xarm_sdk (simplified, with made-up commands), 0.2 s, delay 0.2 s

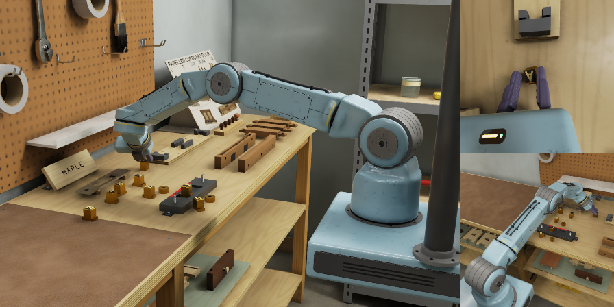R 772 -225 39, 11 -68 -73, -99 -16 0, 26. Base. Camera -49 1279 551, 33 -90 -28, -94 -35 1
arm.set_servo_cartesian([772.2, -224.6, 38.6, 179.8, -43.5, -80.8])
arm.set_gripper_position(312)
base.move(0.0, 0.0, 0.0)

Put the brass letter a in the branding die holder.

arm.set_servo_cartesian([774.4, -224.9, 29.6, 179.9, -43.9, -80.9])
arm.set_gripper_position(147)
base.move(0.0, 0.2, 0.0)
